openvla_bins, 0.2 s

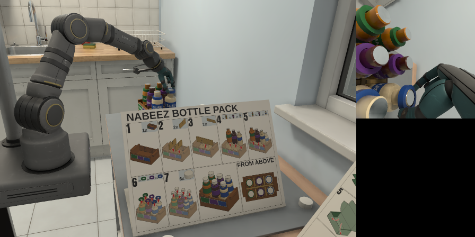R -31 -127 1241, 36 92 19, 44 -34 83, 25, tips 13 12 104, 13 61 105, 5 37 53. Base. Camera 540, 2 -92 -39

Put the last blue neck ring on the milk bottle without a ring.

128 134 131 128 128 128 29 128 128 128 128 128 128 128 128 128 128 128 128
